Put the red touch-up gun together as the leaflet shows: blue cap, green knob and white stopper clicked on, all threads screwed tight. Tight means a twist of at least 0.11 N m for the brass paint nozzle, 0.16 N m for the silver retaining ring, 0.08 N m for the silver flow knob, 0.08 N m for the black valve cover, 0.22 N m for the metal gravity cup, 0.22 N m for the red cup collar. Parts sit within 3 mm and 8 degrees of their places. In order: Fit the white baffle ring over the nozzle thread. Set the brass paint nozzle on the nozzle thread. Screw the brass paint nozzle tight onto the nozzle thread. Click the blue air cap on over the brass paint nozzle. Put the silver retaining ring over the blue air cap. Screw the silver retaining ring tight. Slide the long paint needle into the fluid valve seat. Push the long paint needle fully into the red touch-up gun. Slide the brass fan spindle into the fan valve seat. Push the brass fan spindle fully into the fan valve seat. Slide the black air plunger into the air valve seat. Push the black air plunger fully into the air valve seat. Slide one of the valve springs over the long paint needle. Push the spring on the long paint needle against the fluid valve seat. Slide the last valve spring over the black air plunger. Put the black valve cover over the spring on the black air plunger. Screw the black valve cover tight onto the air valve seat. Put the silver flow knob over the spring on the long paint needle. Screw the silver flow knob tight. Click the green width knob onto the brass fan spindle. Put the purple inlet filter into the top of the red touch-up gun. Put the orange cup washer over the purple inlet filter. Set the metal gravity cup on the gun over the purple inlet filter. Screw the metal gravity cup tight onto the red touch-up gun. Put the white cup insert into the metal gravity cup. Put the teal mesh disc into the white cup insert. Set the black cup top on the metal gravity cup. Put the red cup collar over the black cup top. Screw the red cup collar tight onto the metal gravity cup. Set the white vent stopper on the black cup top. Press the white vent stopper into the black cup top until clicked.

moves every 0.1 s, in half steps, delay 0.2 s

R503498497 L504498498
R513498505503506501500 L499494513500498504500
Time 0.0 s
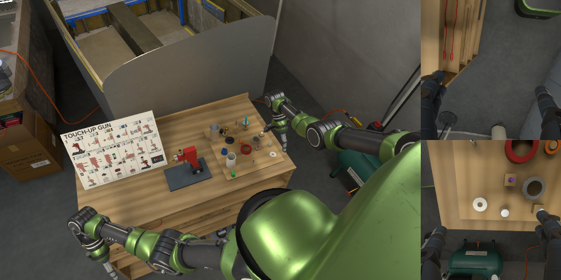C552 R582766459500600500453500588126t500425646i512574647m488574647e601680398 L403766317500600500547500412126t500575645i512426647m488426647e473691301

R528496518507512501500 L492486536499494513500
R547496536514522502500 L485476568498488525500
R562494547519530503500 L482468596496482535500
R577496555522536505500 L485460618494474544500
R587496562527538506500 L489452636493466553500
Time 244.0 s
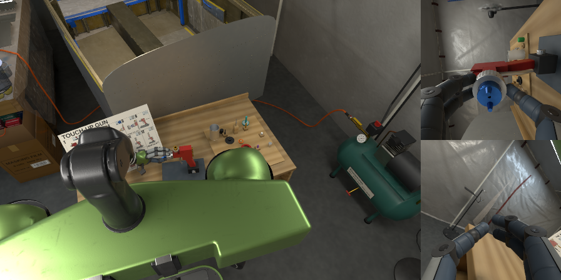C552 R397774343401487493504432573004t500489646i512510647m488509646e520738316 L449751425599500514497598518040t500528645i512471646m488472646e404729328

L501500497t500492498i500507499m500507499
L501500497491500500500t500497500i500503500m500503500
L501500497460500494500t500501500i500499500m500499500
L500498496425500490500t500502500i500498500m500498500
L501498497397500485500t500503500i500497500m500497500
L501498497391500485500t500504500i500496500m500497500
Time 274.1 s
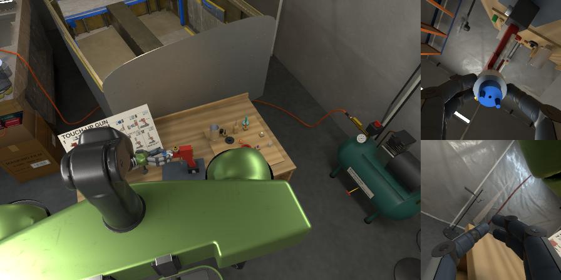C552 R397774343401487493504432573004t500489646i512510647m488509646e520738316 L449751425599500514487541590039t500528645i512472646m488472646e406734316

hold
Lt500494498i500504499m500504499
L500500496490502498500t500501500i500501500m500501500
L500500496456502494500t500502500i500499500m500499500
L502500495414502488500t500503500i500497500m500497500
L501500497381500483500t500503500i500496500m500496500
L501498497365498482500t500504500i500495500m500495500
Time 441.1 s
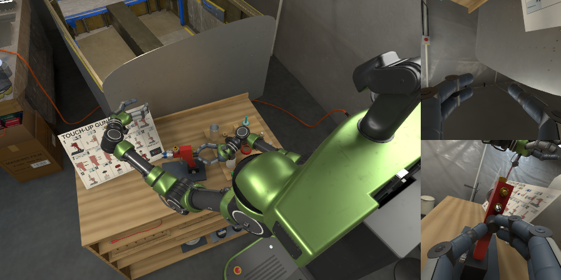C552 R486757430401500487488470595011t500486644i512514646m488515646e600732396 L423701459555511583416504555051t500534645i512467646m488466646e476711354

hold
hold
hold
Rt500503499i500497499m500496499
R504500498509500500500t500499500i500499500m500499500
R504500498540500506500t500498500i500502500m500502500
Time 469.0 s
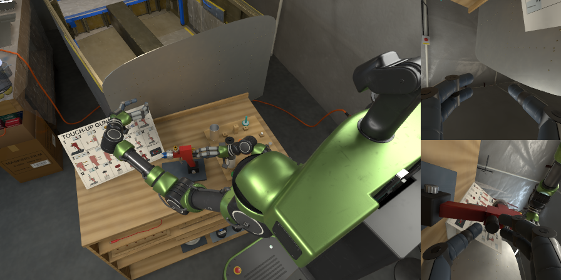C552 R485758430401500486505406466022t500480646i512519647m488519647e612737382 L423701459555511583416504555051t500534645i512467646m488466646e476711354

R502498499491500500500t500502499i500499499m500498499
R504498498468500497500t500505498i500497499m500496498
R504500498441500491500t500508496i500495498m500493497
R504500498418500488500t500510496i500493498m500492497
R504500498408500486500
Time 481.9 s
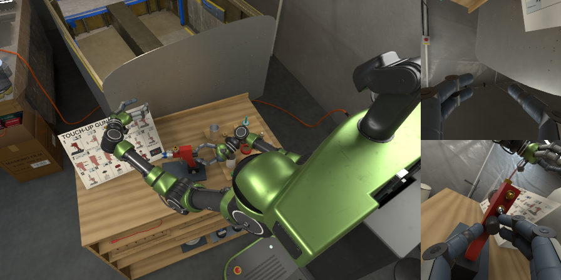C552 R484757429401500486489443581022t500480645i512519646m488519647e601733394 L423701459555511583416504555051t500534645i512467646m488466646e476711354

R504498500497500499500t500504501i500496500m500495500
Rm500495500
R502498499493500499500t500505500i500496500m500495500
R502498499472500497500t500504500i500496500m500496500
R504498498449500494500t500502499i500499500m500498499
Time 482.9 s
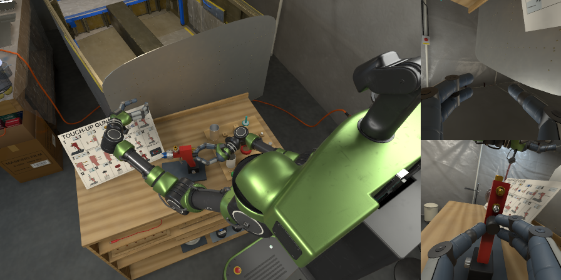C552 R484757429401500487487481597011t500486645i512515646m488515647e598731397 L423701459555511583416504555051t500534645i512467646m488466646e476711354

R504498498
R504498498489500500500m500489496
hold
Rt500513494i500491496m500488495
Rt500514494i500489496m500486495
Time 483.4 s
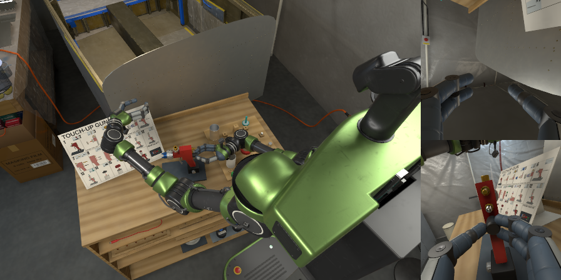C552 R484757429401500487487512598011t500486645i512514646m488515647e597731398 L423701459555511583416504555051t500534645i512467646m488466646e476711354

Rt500507497i500495498m500493497
R504498500503500501500t500499500i500500501m500500501
R504498500523500503500t500498500i500502500m500502500
R504500500561500508500t500497500i500503500m500503500
R502500499595500512500t500497500i500504500m500504500
R503500501617500516500t500497500i500504500m500504500
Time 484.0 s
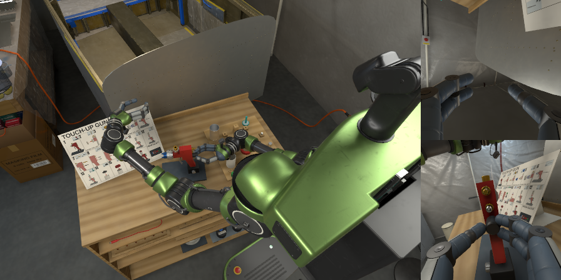C552 R484757429401500487487501599015t500484645i512516647m488516647e598731398 L423701459555511583416504555051t500534645i512467646m488466646e476711354

R503498501602500513500t500497500i500502500
R504498500565498508500i500501500
Rt500498500
R502498499507500501500
hold
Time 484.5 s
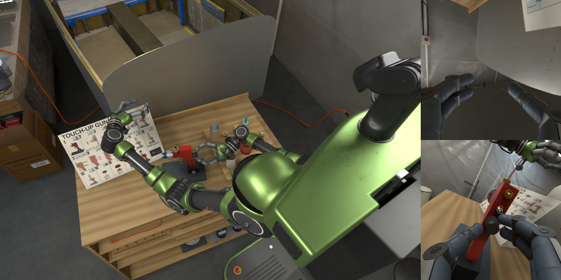C552 R484757430401500486489443582022t500480645i512519647m488520647e601733394 L423701459555511583417504555051t500534645i512467646m488466646e476711354

hold
hold
hold
hold
Rt500504500i500495500m500494499
R504498498497500499500
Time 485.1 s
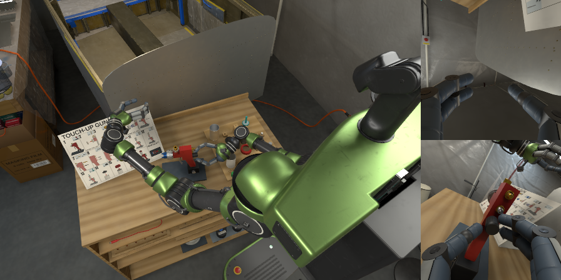C552 R484757430401500487489443581023t500479645i512519647m488520647e601733394 L423701459555511583416504555051t500534645i512467646m488466646e476711354

Rt500504500i500495500m500494500
R504498498493500499500t500504500i500495500m500495500
R504498498472500497500t500504500m500501500
R502498499449500494500t500504498i500497498m500496498
R502498499431500492500t500508497i500494497m500493497
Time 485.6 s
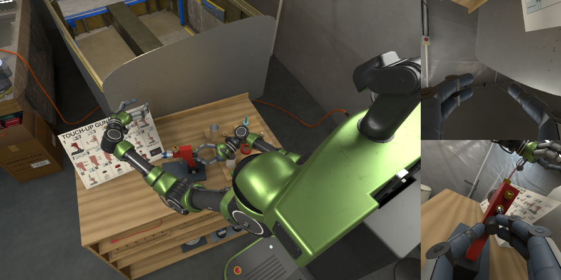C552 R484757430401500487489447584014t500484646i512514647m488515647e601733394 L423701459555511583416504555051t500534645i512467646m488466646e476711354

R502496499421500489500t500510495i500492496m500489496
R504498498418500488500
R504498498421498489500t500511495i500492497m500489496
R504498498444498492500t500512495i500491497m500487495
R504498498468500497500t500513495i500490497m500486495
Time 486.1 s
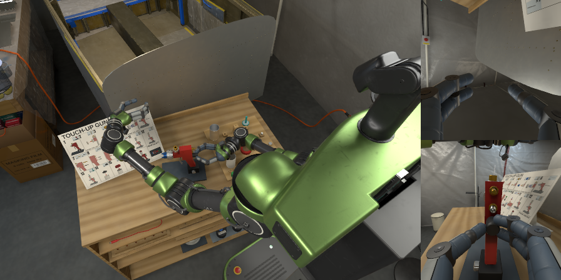C552 R484757429401500487487499599010t500486644i512512646m488515646e598731398 L423701459555511583416504555051t500534645i512467646m488466646e476711354

Rt500514494i500490496
Ri500490496
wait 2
R504500498502500499500t500507497i500495498m500493497
R504500498509500500500t500499500i500499500m500499500
R504500498542500505500t500498500i500501500m500501500
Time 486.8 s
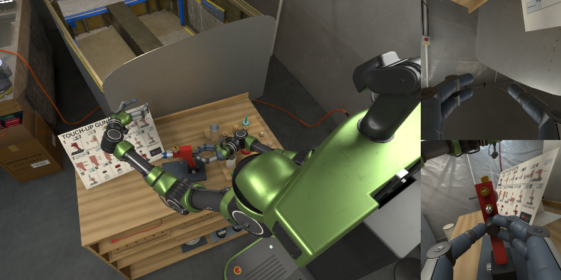C552 R484757429401500487487512598010t500486644i512512646m488515646e597731398 L423701459555511583416504555051t500534645i512467646m488466646e476711354

R504502498577500511500t500497500i500503500m500503500
R504502498608498515500t500497500i500503500m500503500
R503500501614498515500
R503498501584500511500t500499500i500501499m500502500
R503498501546500506500t500501500
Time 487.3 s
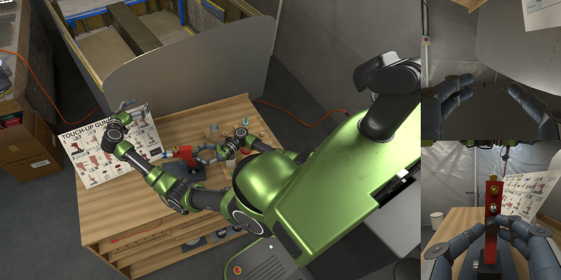C552 R484757429401500487487469594017t500482644i512516646m488518647e600732396 L423701459555511583417504555051t500534645i512467646m488466646e476711354

hold
hold
hold
hold
hold
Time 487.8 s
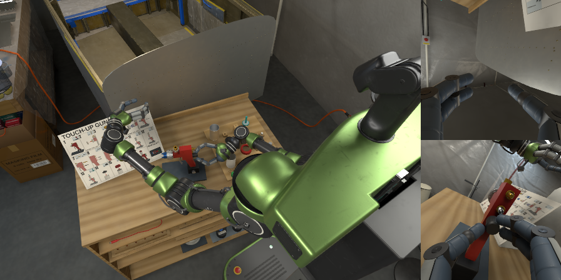C552 R484757430401500486489443581018t500483644i512516645m488519647e601733394 L423701459555511583416504555051t500534645i512467646m488466646e476711354

hold
Rt500498501i500502501m500499500
Rt500502501i500498501m500495500
R504498498498500501500
Rt500504501i500496501m500495500
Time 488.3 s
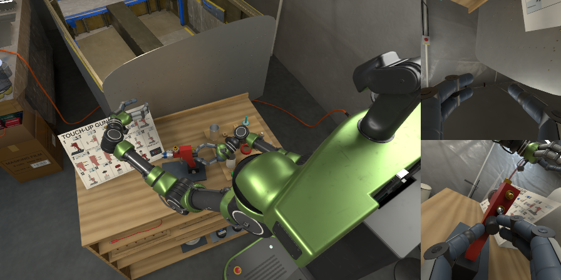C552 R484757430401500486489443581019t500482645i512517646m488519647e601733394 L423701459555511583416504555051t500534645i512467646m488466646e476711354

R504498498494500501500t500501500i500501500m500499500
R502498499481500497500t500505497i500497498m500496498
R502498499470500496500t500510495i500493497m500492497
R502498499458500495500t500514494i500489496m500489496
R504496498451500493500t500510497i500493498m500491497
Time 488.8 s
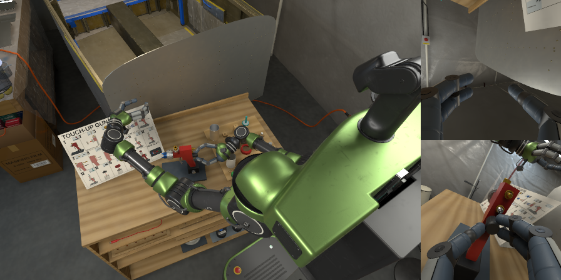C552 R484757430401500486488448585013t500485645i512515646m488515647e600733395 L423701459555511583416504555051t500534645i512467646m488466646e476711354

R504496498447500493500t500510497
R504496498449500494500t500510496i500493497m500490496
R504498500463500497500t500512495i500492497m500489496
Rt500513494i500491497m500487495
R504498500493500499500t500514494
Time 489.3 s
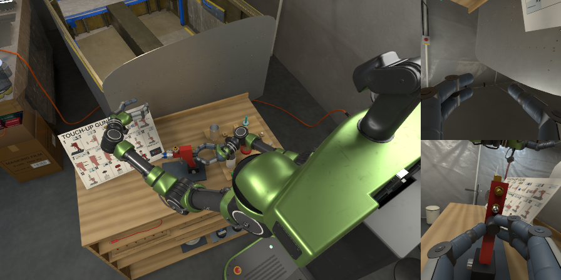C552 R484757429401500487487480597010t500486645i512513645m488515646e599731397 L423701459555511583416504555051t500534645i512467646m488466646e476711354

hold
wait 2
Rt500507497i500496498m500493497
R504498500505500502500t500501500i500500501m500500501
R504500500526500504500t500499500i500502500m500502500
R504500500549500507500t500497500i500503500m500503500
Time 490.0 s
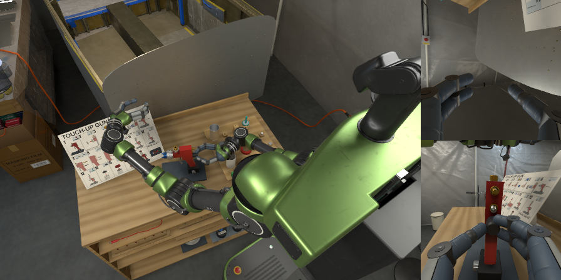C552 R484757429401500487487485598011t500486645i512512646m488515646e599731397 L423701459555511583416504555051t500534645i512467646m488466646e476711354

R502500499568500509500t500497499i500504499m500503499
R502500499572500509500
R502498499553500507500i500502500
R502498499530500504500t500498500i500502500
Rt500498501i500502501
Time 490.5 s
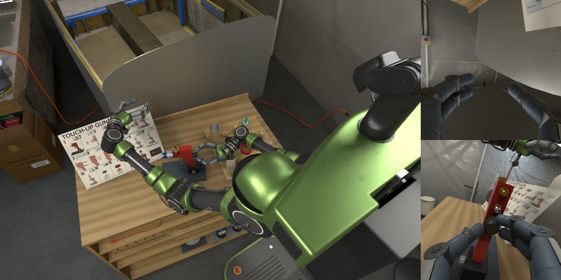C552 R484757430401500486488450586018t500482644i512517645m488519646e601733395 L423701459555511583417504555051t500534645i512467646m488466646e476711354

Ri500502501m500501500
hold
hold
R504498498498500501500i500499500m500499500
R504498498497500499500t500504500i500496500m500496500
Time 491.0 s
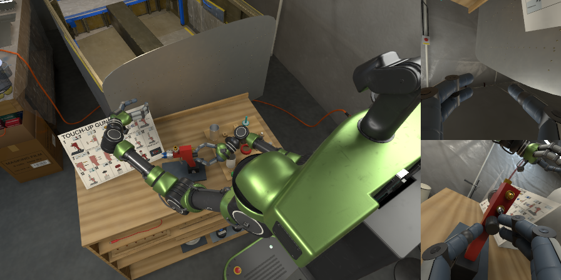C552 R484757430401500486489443581022t500480645i512519646m488520646e601733394 L423701459555511583416504555051t500534645i512467646m488466646e476711354

R504498498496500500500
R504498498493500499500i500495500m500496500
R504498498484500498500t500504500i500495500m500496500
R502498499470500496500t500504500m500496500
R502498499458500495500t500503499i500498499m500498499
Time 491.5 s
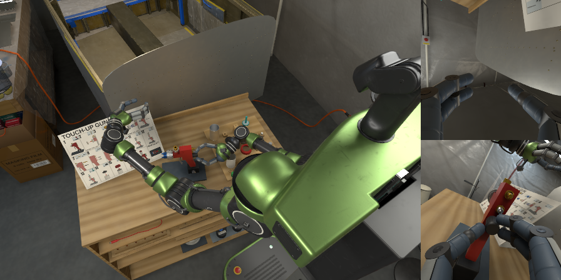C552 R484757430401500487489445583015t500483645i512515647m488516646e601733394 L423701459555511583416504555051t500534645i512467646m488466646e476711354

R502498499451500493500t500510495i500492496m500492496
R502498499449500494500t500516492i500487494m500487494
R504498498451500493500t500513494i500490496m500489496
R504498500465500496500t500513494i500490496m500488496
Rt500515493i500488495m500487495
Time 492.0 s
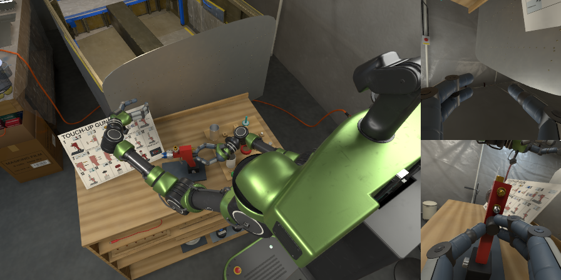C552 R484757429401500487487473595010t500486644i512512646m488515646e599732397 L423701459555511583416504555051t500534645i512467646m488466646e476711354

Rt500517492i500487495m500485494
Ri500487495m500484494
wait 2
Rt500509496i500493497m500492497
Rt500501500i500501500m500501500
Rt500499500i500502500m500502500
Rt500498500i500503500m500503500
Rt500498500i500503500m500503500
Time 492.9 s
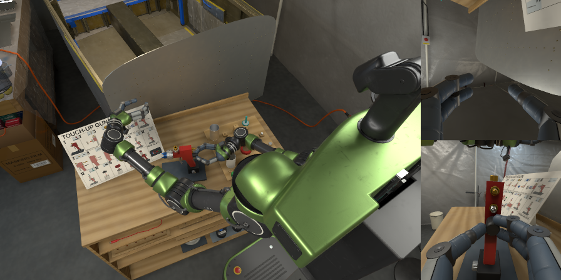C552 R484757429401500487487484598013t500485645i512513646m488516646e599731397 L423701459555511583416504555051t500534645i512467646m488466646e476711354

Rm500502500
Rt500499500m500501500
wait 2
Ri500502500
R506498499t500498500i500503500m500501500
R511498500
R520498500t500498501
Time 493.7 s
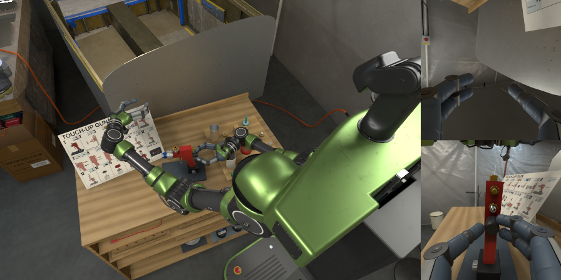C552 R484757430401500487487485598019t500482645i512517646m488518646e599731397 L423701459555511583416504555051t500534645i512467646m488466646e476711354

R525498502t500498501i500501501
R529498502
R532498503
R527500501
R518498501
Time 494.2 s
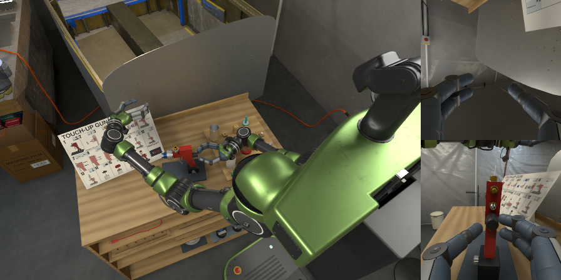C552 R489757430401500487487485598023t500479645i512519647m488519646e602733396 L423701459555511583417504555051t500534645i512467646m488466646e476711354

hold
hold
hold
R527498507499502498500
R552498518498504495500
R573500542495514485500
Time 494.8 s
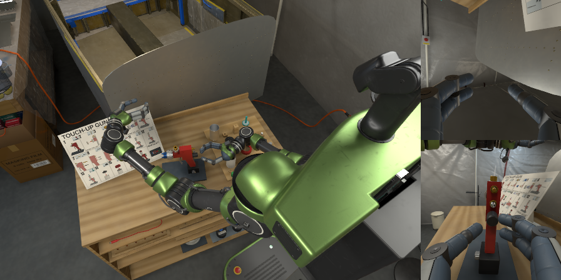C552 R490757430401500487487485598023t500479645i512519647m488519646e603733395 L423701459555511583416504555051t500534645i512467646m488466646e476711354

R580498565490524474500
R584500585485534461500
R587502592478538451500
R589504592474542446500
R591504586471544445500
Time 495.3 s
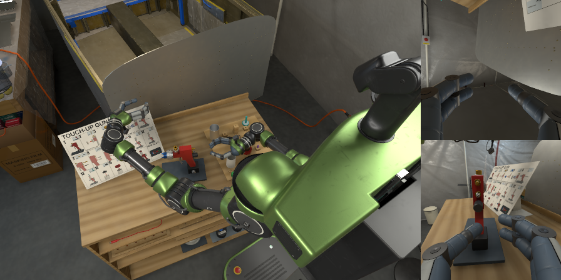C552 R505758442401516500499492600023t500479645i512519647m488519646e612736390 L423701459555511583417504555051t500534645i512467646m488466646e476711354

R593504577469544446500
R598506568466544447500
R600506558465546450500
R603506548465546450500
R603504539463548451500
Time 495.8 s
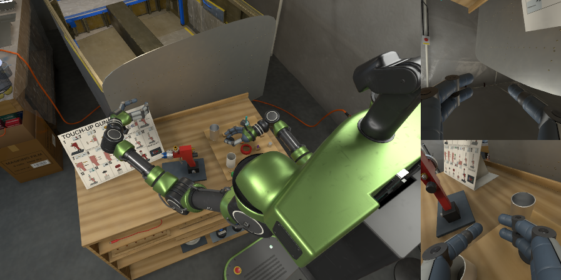C552 R525760460419555520529508595023t500479645i512519647m488519646e616736389 L423701459555511583417504555051t500534645i512467646m488466646e476711354

R607502533464548453500
R608502526463550455500
R607500520463552457500
R605500510462554458500
R604498506462554458500
